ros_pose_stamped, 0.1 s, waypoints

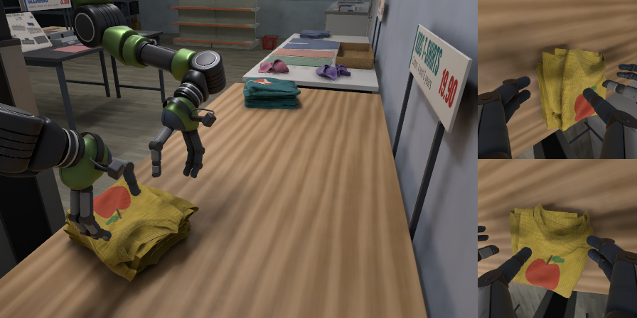R 503 -78 136, 10 33 -94, 13 -94 -31, 86, tips 0 -49 146, 12 52 146, -12 55 146. L 499 80 142, 11 -41 -91, -11 -91 40, 81, tips 0 49 146, 12 -49 147, -12 -49 146. Base. Camera 965 -414 504, -47 76 -45, 85 53 0
right_pose: {position: {x: 0.5030, y: -0.0775, z: 0.1357}, orientation: {x: -0.983, y: -0.056, z: -0.060, w: 0.163}}
right_gripper: {position: 0.0855}
right_thumb: {thumb_x: 0.0000, thumb_y: -0.0491, thumb_z: 0.1455}
right_index: {index_x: 0.0115, index_y: 0.0520, index_z: 0.1458}
right_middle: {middle_x: -0.0115, middle_y: 0.0550, middle_z: 0.1455}
left_pose: {position: {x: 0.4994, y: 0.0802, z: 0.1422}, orientation: {x: 0.976, y: -0.042, z: 0.064, w: 0.206}}
left_gripper: {position: 0.0812}
left_thumb: {thumb_x: 0.0000, thumb_y: 0.0491, thumb_z: 0.1457}
left_index: {index_x: 0.0115, index_y: -0.0490, index_z: 0.1466}
left_middle: {middle_x: -0.0115, middle_y: -0.0494, middle_z: 0.1464}
base: {forward: 0.0000, left: 0.0000, turn_left: 0.000}

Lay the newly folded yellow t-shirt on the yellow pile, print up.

right_pose: {position: {x: 0.4925, y: -0.1026, z: 0.1701}, orientation: {x: -0.979, y: -0.078, z: -0.095, w: 0.165}}
right_gripper: {position: 0.0804}
right_thumb: {thumb_x: 0.0000, thumb_y: -0.0494, thumb_z: 0.1455}
right_index: {index_x: 0.0115, index_y: 0.0480, index_z: 0.1464}
right_middle: {middle_x: -0.0115, middle_y: 0.0483, middle_z: 0.1467}
left_pose: {position: {x: 0.4865, y: 0.1044, z: 0.1714}, orientation: {x: 0.976, y: -0.066, z: 0.100, w: 0.179}}
left_gripper: {position: 0.0808}
left_thumb: {thumb_x: 0.0000, thumb_y: 0.0494, thumb_z: 0.1457}
left_index: {index_x: 0.0115, index_y: -0.0483, index_z: 0.1468}
left_middle: {middle_x: -0.0115, middle_y: -0.0492, middle_z: 0.1463}
base: {forward: -0.0002, left: -0.0008, turn_left: 0.000}
